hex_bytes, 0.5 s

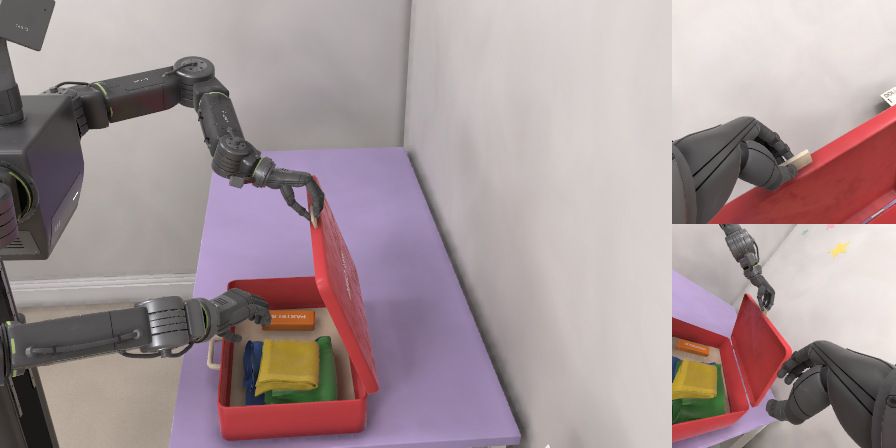R -146 720 892, 27 90 35, 56 -44 70, 29, tips 12 19 104, 18 60 105, 3 61 105, -11 61 102, -23 62 92. L -46 696 1227, 46 84 -30, -88 47 -5, 2, tips 14 -32 104, 18 -47 105, 3 -46 105, -11 -45 102, -23 -44 92. Base. Camera 1097, 0 51 86, 100 0 0

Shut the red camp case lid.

800800800800800800A2880080080080080080080080080080080080080080080081FA447C09187C8847FFF800800800800800800800800800800800800800800800800800800
